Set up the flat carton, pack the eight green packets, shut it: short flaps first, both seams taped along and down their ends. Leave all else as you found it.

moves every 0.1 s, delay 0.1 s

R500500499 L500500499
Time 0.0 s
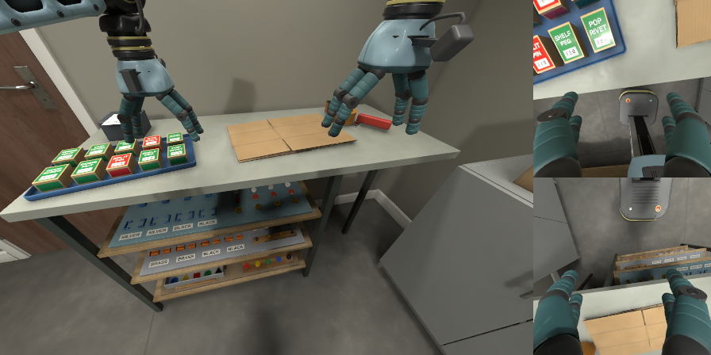C539 R544529325500600500400500493112t519434631i519566631m481566631r481434631e587498266 L446540340500600500600500507112t519566631i519434631m481434631r481566631e418505272 E496539

E502510
E507532
L500499499 E513555
E515563
E512548
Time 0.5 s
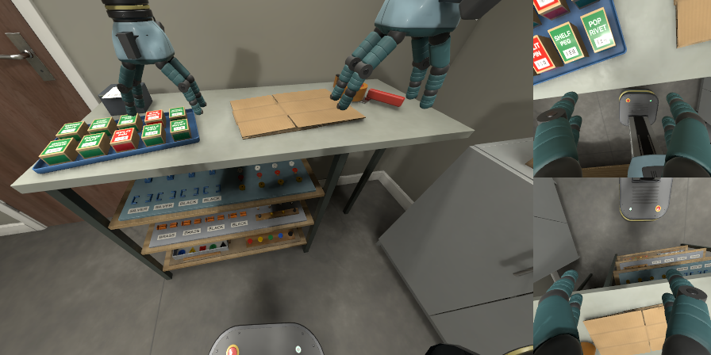C549 R548525325500600500400500497112t519434631i519566631m481566631r481434631e589494265 L451537345500600500600500502112t519566631i519434631m481434631r481566631e420501278 E499550

hold
hold
hold
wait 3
R500499499
R500497499 L500498499
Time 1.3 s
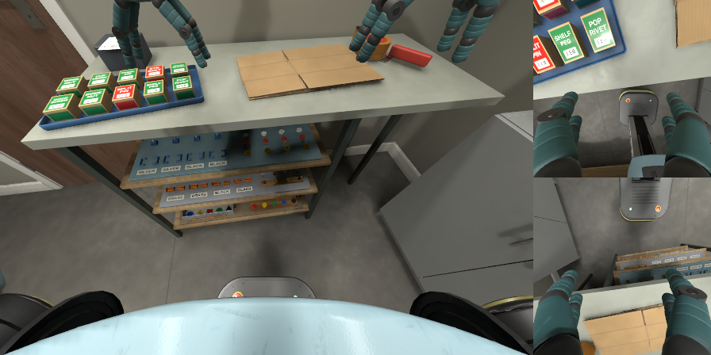C555 R550523326500600500400500500112t519434631i519566631m481566631r481434631e590493264 L454535347500600500600500500112t519566631i519434631m481434631r481566631e421500281 E500555

R500493499e499494501 L500494499e500495501
R500488499e500488501 L500488498e500489501
R500482499e500482501 L500482498e500482501
R500477498e500478501 L500477498e501478501
R500472498e498475501 L500471499e502475501
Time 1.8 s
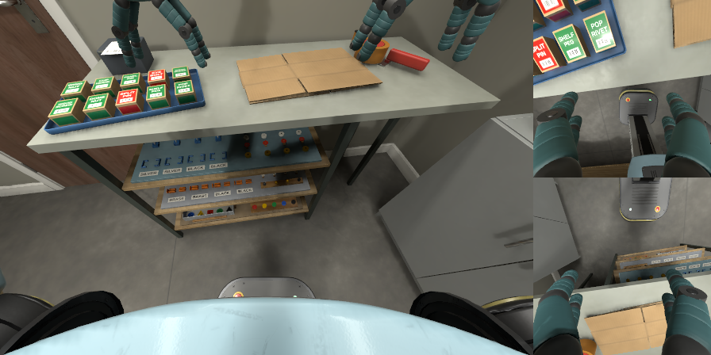C555 R550523326500600500400500500112t519434631i519566631m481566631r481434631e589493264 L454535347500600500600500500112t519566631i519434631m481434631r481566631e421501281 E500555

R500468499e497473502 L500468499e504474502
R499468499e497473502 L500468499e503474502
R499470499e498473502 L500471499e502474501
R500473499e499473501 L499472499e501474501
R500473499e500473501 L499473499e501474501
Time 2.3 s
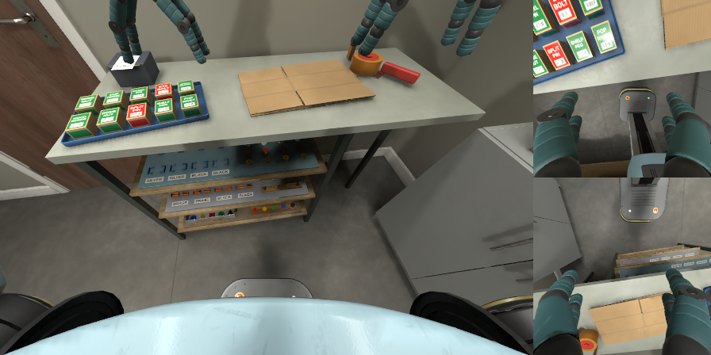C555 R550521325500600500400500500112t519434631i519566631m481566631r481434631e589493264 L454533347500600500600500500112t519566631i519434631m481434631r481566631e422501281 E500555

R500472499e500473501 L500472499e501473501
R500472498e500473501 L500472499e501473501
R500473498e500473501 L500473498e501473501
R500473499e499473501 L500473498e501474501
R500474499e499474501 L500473498e501474501
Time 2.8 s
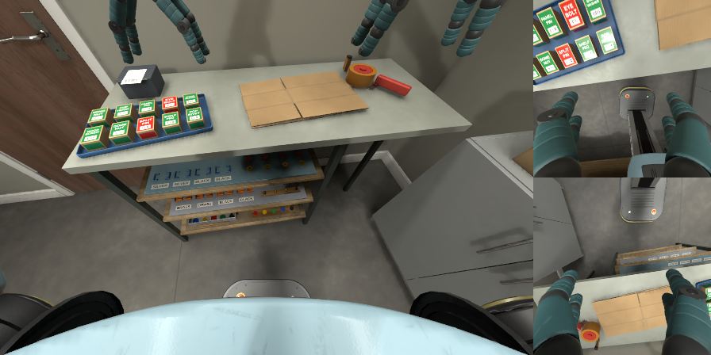C555 R550522325500600500400500500112t519434631i519566631m481566631r481434631e589492264 L454533347500600500600500500112t519566631i519434631m481434631r481566631e421499281 E500555

R500474499e500474501 L500474499e501475501
R500474499e500474501 L500474499e501475501
R500473499e499474501 L500473499e501474502
R500473499e499474502 L500473499e501474501
R500473498e500474501 L500473499e501474501
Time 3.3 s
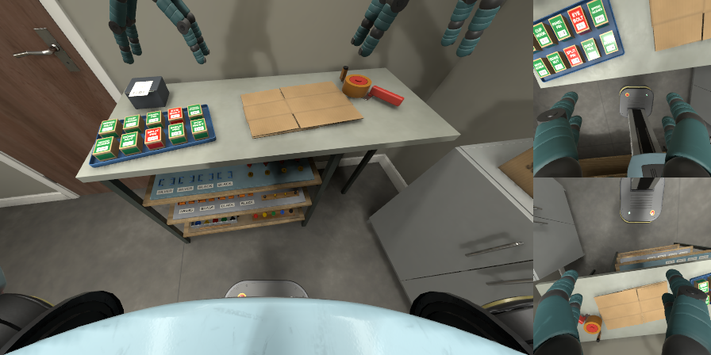C555 R550522325500600500400500500112t519434631i519566631m481566631r481434631e589492264 L454533347500600500600500500112t519566631i519434631m481434631r481566631e422499281 E500555

R500472498e499474501 L500473499e501474501
R500474498e500474501 L500474498e500474501
R500473499e499474502 L500473498e500474501
R499474499e499474502 L499473498e500474501
R499473499e499474502 L499473499e501474501
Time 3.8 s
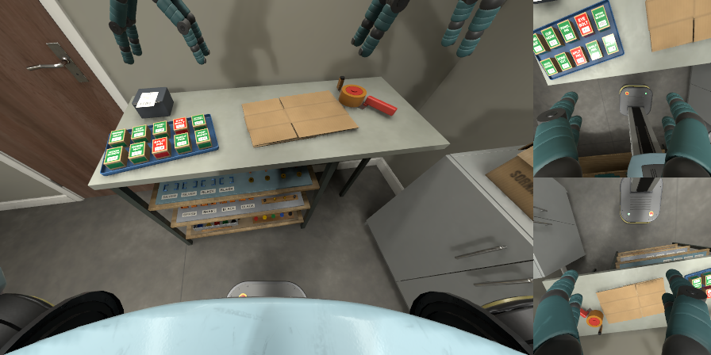C555 R550522325500600500400500500112t519434631i519566631m481566631r481434631e589492264 L454533347500600500600500500112t519566631i519434631m481434631r481566631e421499281 E500555

R500475499e500474501 L500475499e500475501
R500478499e502474501 L500479499e499475501
R500484498e502479500 L500484499e498480501
R500490498 L500490498
hold
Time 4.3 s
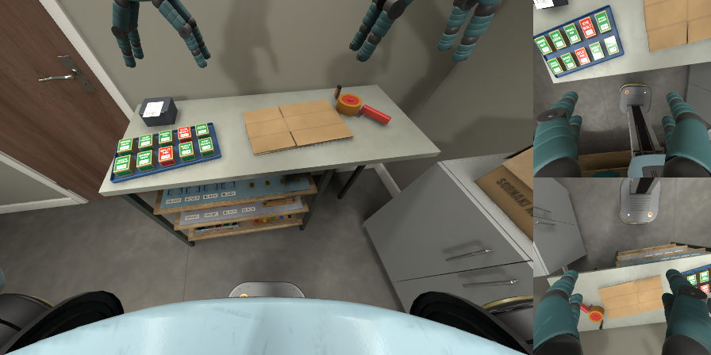C555 R550523325500600500400500500112t519434631i519566631m481566631r481434631e589493264 L454535347500600500600500500112t519566631i519434631m481434631r481566631e421500281 E500555

hold
hold
hold
B503499501
B509497503
B518495506
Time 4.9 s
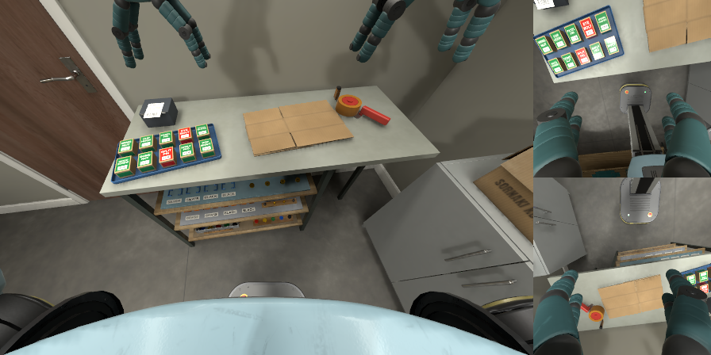C555 R550523325500600500400500500112t519434631i519566631m481566631r481434631e590493264 L454535347500600500600500500112t519566631i519434631m481434631r481566631e421500281 E500555

R501501503 B527492509
L501501504 B536489511
B543487513
B547486515
B550486517
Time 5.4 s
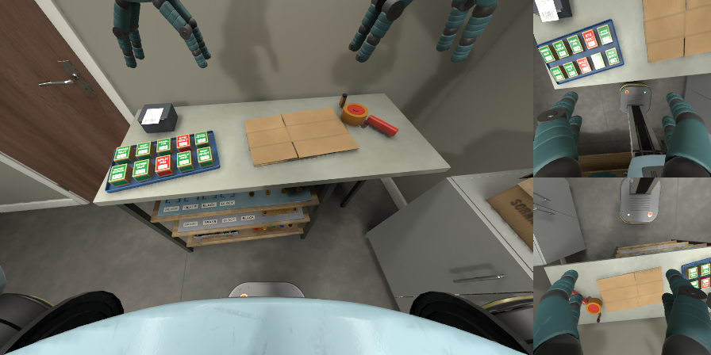C555 R550523326500600500400500500112t519434631i519566631m481566631r481434631e590493268 L454535348500600500600500500112t519566631i519434631m481434631r481566631e422500284 E500555

B552485517
B553485517
B551485516
B548486515
B543488514
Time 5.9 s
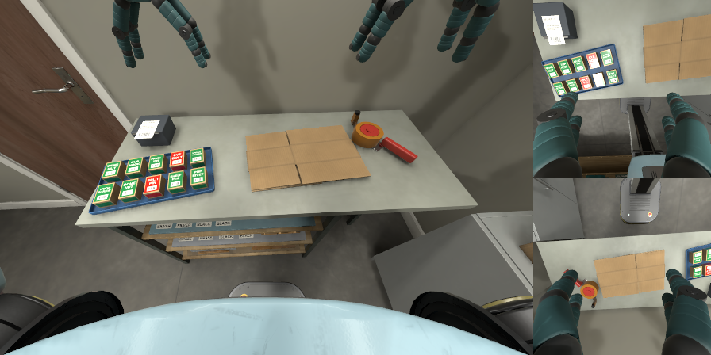C555 R550523325500600500400500500112t519434631i519566631m481566631r481434631e589493264 L454535347500600500600500500112t519566631i519434631m481434631r481566631e421500281 E500555

B537490512
B529491510
B521493507
B512496504
hold
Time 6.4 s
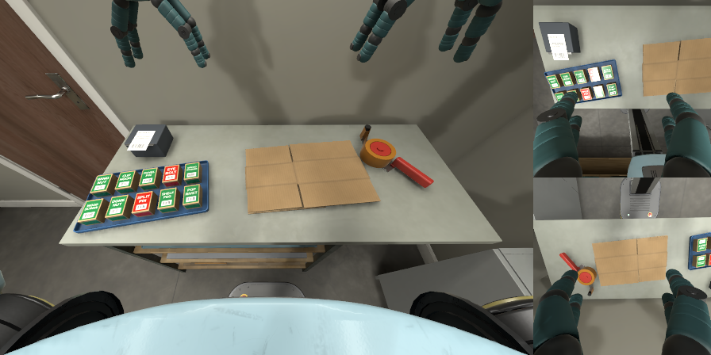C555 R550523325500600500400500500112t519434631i519566631m481566631r481434631e590492262 L454535347500600500600500500112t519566631i519434631m481434631r481566631e420499279 E500555

hold
hold
hold
hold
hold
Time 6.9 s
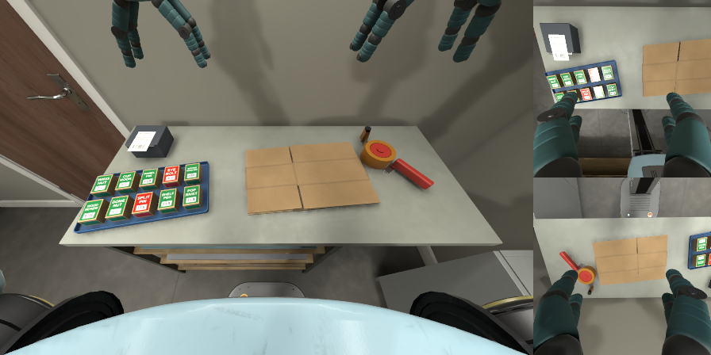C554 R550523325500600500400500500112t519434631i519566631m481566631r481434631e590493265 L454535347500600500600500500112t519566631i519434631m481434631r481566631e421500282 E500555

hold
hold
hold
hold
hold
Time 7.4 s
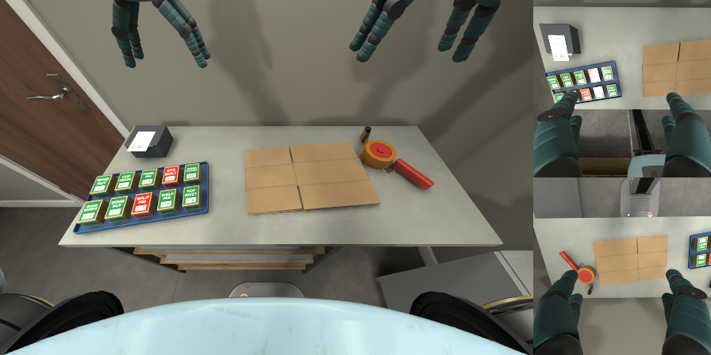C555 R550523325500600500400500500112t519434631i519566631m481566631r481434631e590493264 L454535347500600500600500500112t519566631i519434631m481434631r481566631e421500281 E500555

hold
B499506492
B498517476
B497526464
B496527463
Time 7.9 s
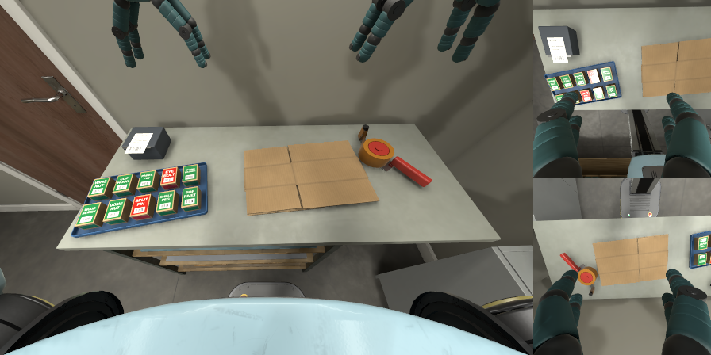C555 R550524325499600500400499500112t519434631i519566631m481566631r481434631e588492263 L454535347499600500600501500112t519566631i519434631m481434631r481566631e419500280 E500555

B497519475
hold
hold
hold
hold
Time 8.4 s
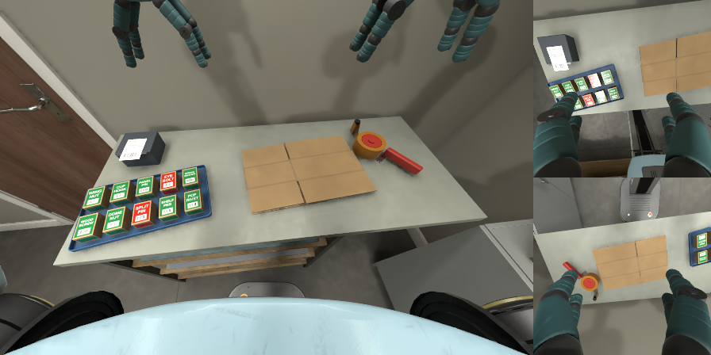C555 R551523326500600500400500500112t519434631i519566631m481566631r481434631e591493264 L454535348500600500600500500112t519566631i519434631m481434631r481566631e423500281 E500555

hold
hold
hold
hold
hold
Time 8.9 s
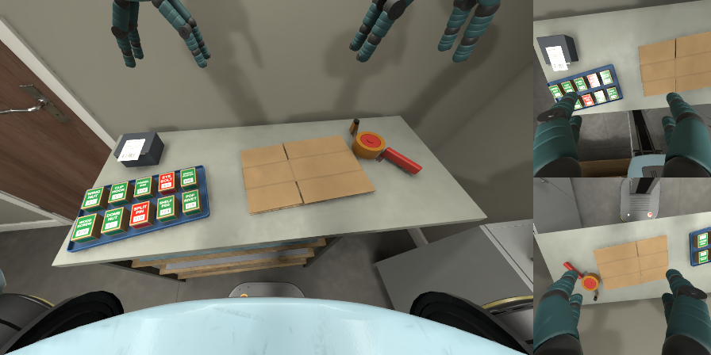C555 R550523325500600500400500500112t519434631i519566631m481566631r481434631e590493264 L454535347500600500600500500112t519566631i519434631m481434631r481566631e421500281 E500555

hold
hold
hold
hold
R500497499t500511500i500490500m500490500r500510500 L500497499t500495500i500505500m500505500r500495500
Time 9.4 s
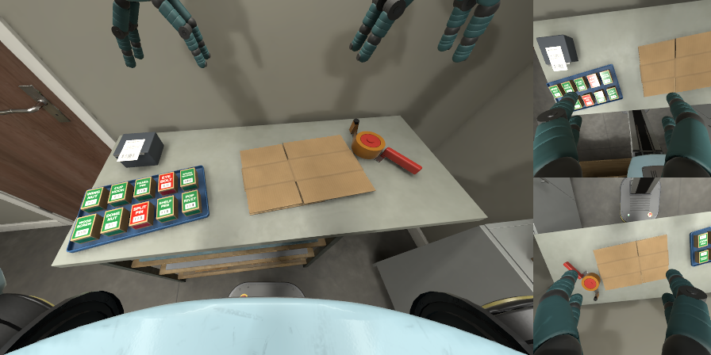C555 R550523325500600500400500500112t519434631i519566631m481566631r481434631e589493264 L454535347500600500600500500112t519566631i519434631m481434631r481566631e421500281 E500555

R500494499t500512500i500488500m500488500r500512500e499502505 L500494499
Rt500511500i500489500m500489500r500511500 Lt500495500i500505500m500505500r500495500
Rt500510499i500490499m500490499r500510499 Lt500495500i500505500m500505500r500495500
Rt500511500i500489500m500489500r500511500 Lt500495500i500505500m500505500r500495500
Rt500511500i500489500m500489500r500511500 Lt500495500r500495500
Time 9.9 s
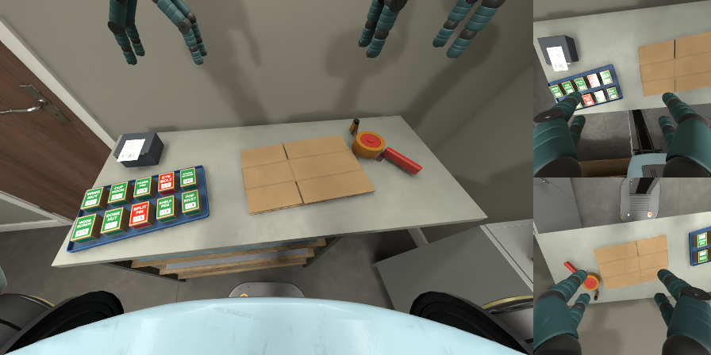C555 R550522325500600500400500500090t519447631i519553631m481553631r481447631e589493265 L454533347500600500600500500104t519560631i519440631m481440631r481560631e421500281 E500555

Rt500512500i500488500m500488500r500512500 Lt500496500i500504500m500504500r500496500
Rt500512500i500489500m500489500r500511500 Lt500496500i500504500m500504500r500496500
Rt500511500i500489500m500489500r500511500 Lt500496500i500504500m500504500r500496500
Rt500510500i500489500m500489500r500511500 Lt500496500i500504500m500504500r500496500
R500499497t500505500i500494500m500494500r500506500 L500499497t500496500i500504500m500504500r500496500
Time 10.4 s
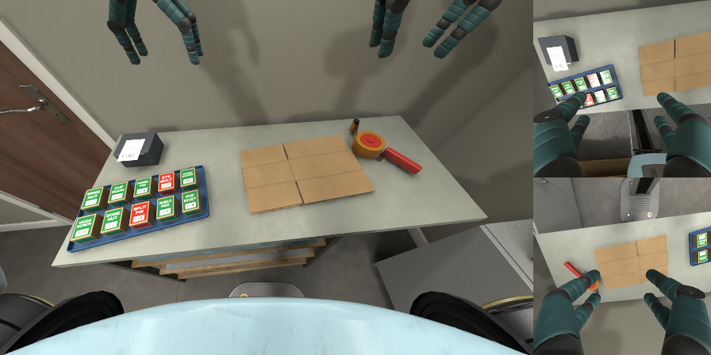C555 R550522325500600500400500500056t519465631i519538631m481538631r481462631e590493265 L454533347500600500600500500091t519553631i519446631m481446631r481554631e421499281 E500555

Rt500504500i500495500m500495500r500505500 Lt500496500i500504500m500504500r500496500
Rt500503499i500496499m500496499r500504499 Lt500496500i500504500m500504500r500496500
Rt500509498i500486497m500486497r500514497 Lt500495500i500504500m500504500r500496500
Rt500503499i500495499m500495499r500505499 Lt500495500i500504500m500504500r500496500
Rt500498500i500500501m500500501r500500501 Lt500495500i500504500m500504500r500496500
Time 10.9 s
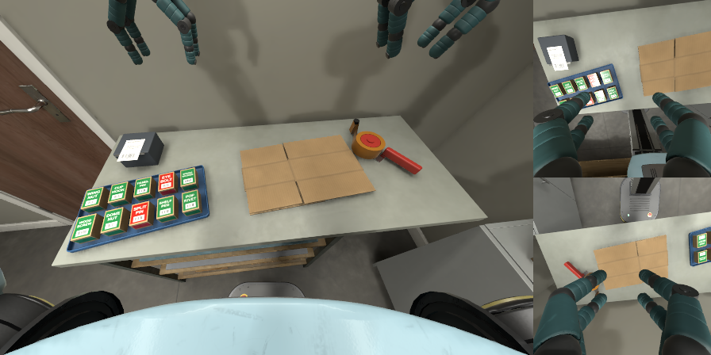C555 R550522325500600500400500500038t519474631i519528631m481528631r481472631e590493265 L454533347500600500600500500080t519547631i519451631m481451631r481549631e421499281 E500555

Ri500504501m500504501r500496501 Lt500495500i500504500m500504500r500496500
Rt500497501 Lt500495500i500504500m500504500r500495500
Ri500502500m500502500r500498500 Lt500495500i500504500m500504500r500495500
R499502500500499500500 Lt500495500i500505500m500505500r500495500
R497508503499497501500e502505509 Lt500495500r500495500
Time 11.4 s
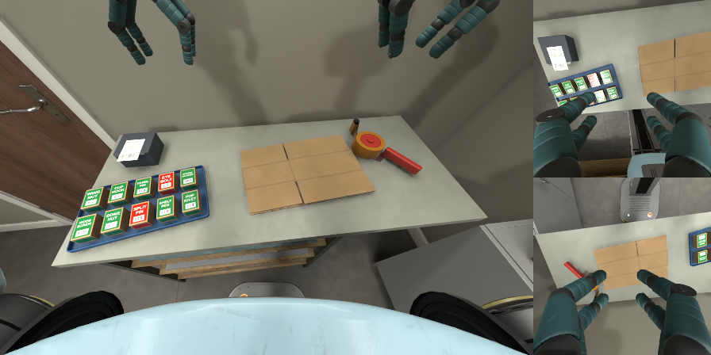C555 R550522325500600500400500500039t519472631i519528631m481528631r481472631e590493265 L454533347500600500600500500066t519539631i519457631m481457631r481542631e421499281 E500555

R495515506498494502500e504510515 Lt500495500i500505500m500505500r500495500
R492523510498492503500e507516521 Lt500495500i500505500m500505500r500495500
R490530513497489504500e509522526 Lt500495500i500505500m500505500r500495500
R488537515497487506500e511528530 Lt500495500i500505500m500505500r500495500
R487543516498485508500e514535532 Lt500495500i500505500m500505500r500495500
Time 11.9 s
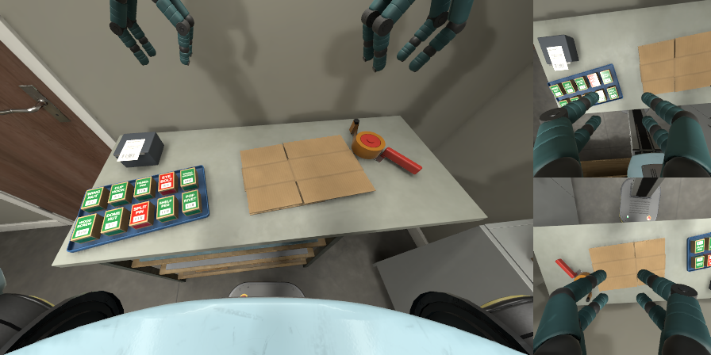C555 R548529328497600497400497491040t519472631i519528631m481528631r481472631e592497271 L454533347500600500600500500053t519532631i519463631m481463631r481536631e421499281 E500555

R487547516498485510500e516543532 Lt500495500i500505500m500505500r500495500
R488550516499486512500e518550531 Lt500495500i500505500m500505500r500495500
R491552516500487514500e520556527 Lt500495500i500505500m500505500r500495500
R494553516502489515500e522561521 Lt500494500i500505500m500505500r500495500
R500553516504491516500e523565514 Lt500495500i500505500m500505500r500495500
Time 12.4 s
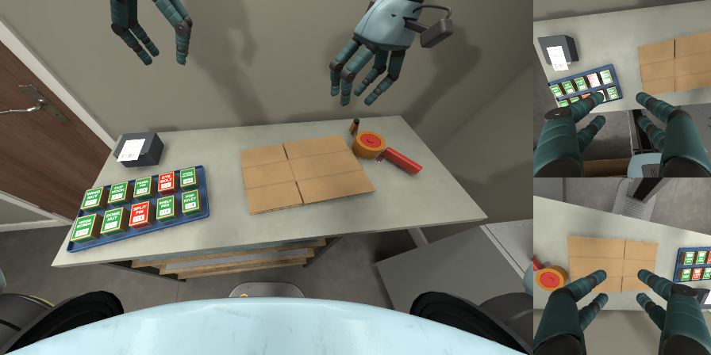C555 R542549336484598492406483470040t519472631i519528631m481528631r481472631e599515283 L454533347500600500600500500040t519525631i519469631m481469631r481530631e421499280 E500555

R506553516505495516500e523565506 Lt500494500i500506500m500506500r500494500
R514552516507498515500e523566498 Lt500494500i500506500m500506500r500494500
R522551515508502513500e523563490 Lt500494500i500506500m500506500r500494500
R530550514509504510500e522559482 Lt500494500i500506500m500506500r500494500e502501502
R537548512509507506500e521553475 Lt500494500i500506500m500506500r500494500
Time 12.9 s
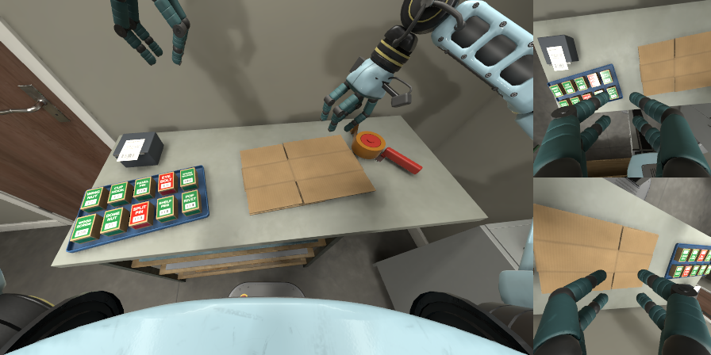C555 R545571343463593497415465461040t519472631i519528631m481528631r481472631e608542285 L454533347500600500600500500023t519516631i519477631m481477631r481522631e421499280 E500555

R543545509510508503500e519545472 Lt500494500i500506500m500506500r500494500
R547542506510509500500e518538468 Lt500494500i500506500m500506500r500494500
R549538503509509497500e516531467 Lt500494500i500506500m500506500r500494500
R548533500509509494500e513523470 Lt500495500i500506500m500506500r500494500
R546527498508508492500e511517472 Li500506500m500506500r500494500
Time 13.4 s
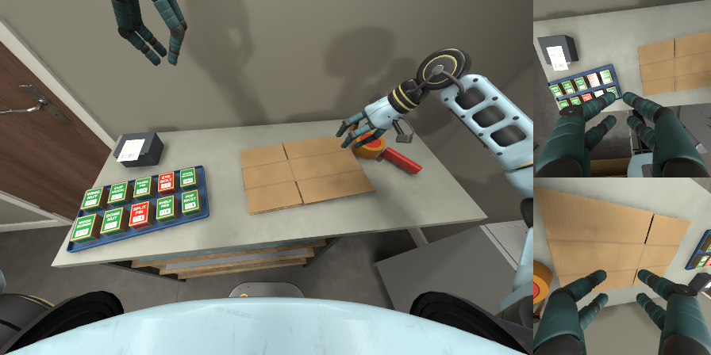C555 R565591348460590516412467467040t519472631i519528631m481528631r481472631e618563271 L454533347500600500600500500005t519506631i519486631m481486631r481513631e421499280 E500555

R542522497507506492500e509512476 Li500506500m500506500r500494500
R536517496506505492500e508508478 Li500506500m500506500r500494500
R529513496504504493500e506505483 Li500506500m500506500r500495500
R521508497503503494500e504502489 Lt500494497i500510496m500509496r500491496
R513505497e502502494 Lt500496498i500506497m500505497r500495497
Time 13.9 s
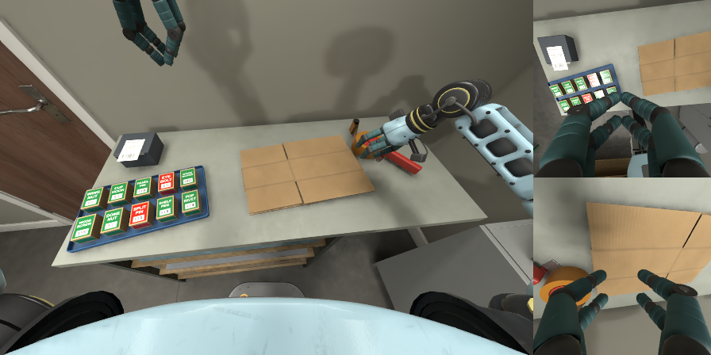C555 R581600348471592527406479472040t519472631i519528631m481528631r481472631e621566261 L454533347500600500600500500000t519505632i519492632m481493632r481506632e421499281 E500555

R506502498 Lt500497499i500504498m500503498r500496498
Lt500496498i500505497m500505498r500495498
Li500506497m500505498r500495498
Lt500497498
hold
Li500505498
hold
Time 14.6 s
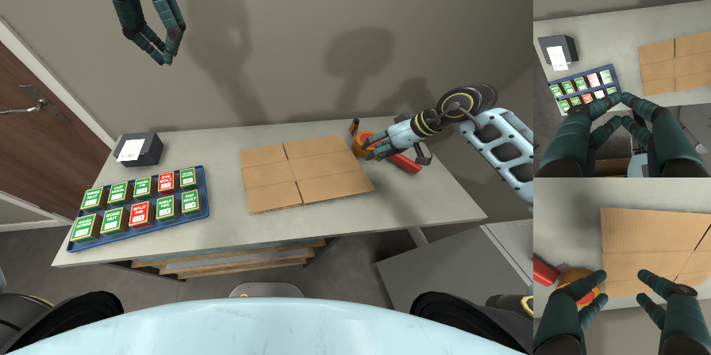C555 R584601347474592528406482472040t519472631i519528631m481528631r481472631e622566261 L454533347500600500600500500000t519505631i519492631m481493631r481506631e421499281 E500555

Lm500504498r500496498
R498498499
hold
Lt500498499
Li500504498
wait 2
L499501499
L502506501499502499500
L506516504498504496500e498511511
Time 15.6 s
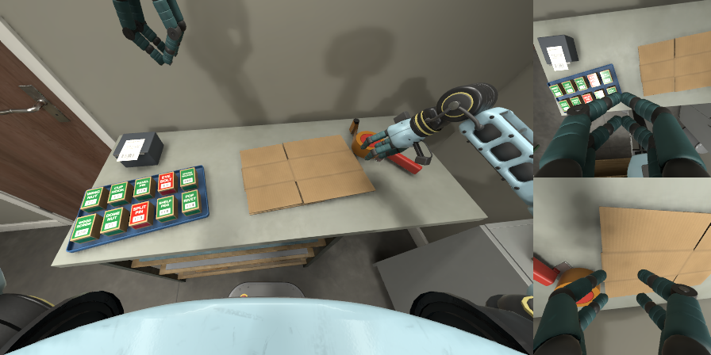C555 R584600348474592528406481472040t519472631i519528631m481528631r481472631e622566261 L454533347500600500600500500000t519505631i519492631m481493631r481506631e421499281 E500555

L512528508497507493500e494520518
L517541512496509490500e491530525
L521553514495511487500e489540529
L524561514495511483500e487550531
L524566513495510479500m500503498r500497498e484560529
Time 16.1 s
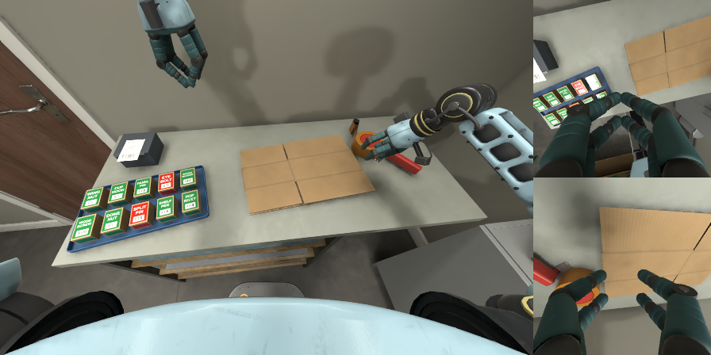C555 R584601348474592528406482472040t519472631i519528631m481528631r481472631e622566261 L462551352514599492598485487000t519505631i519492631m481493631r481506631e417513291 E500555

L521569512496507477500t500498499e481568524
L516570511496504475500e480572517
L508569510497500475500e480575511
L500567509499496476500e478574502
L491563509500493478500e479571493
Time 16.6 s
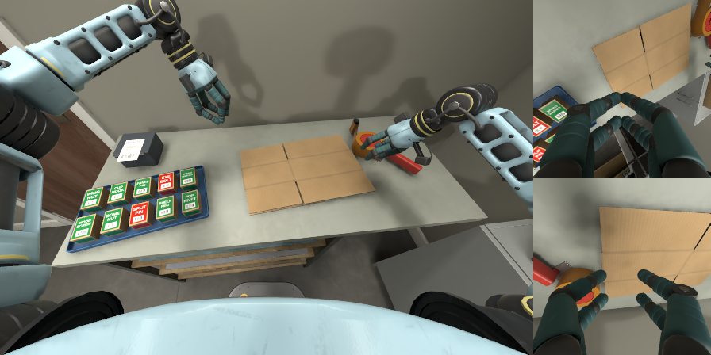C555 R584600347474592528406482472040t519472631i519528631m481528631r481472631e622566260 L470577357542589485588455483000t519505631i519492631m481493630r481506630e411535297 E500555

L484559508501490481500i500503498e480565487
L479553506501489485500e483555484
L476547504501489489500e486547482
L477538502501490492500e489537483
L480529501501492495500e492526486
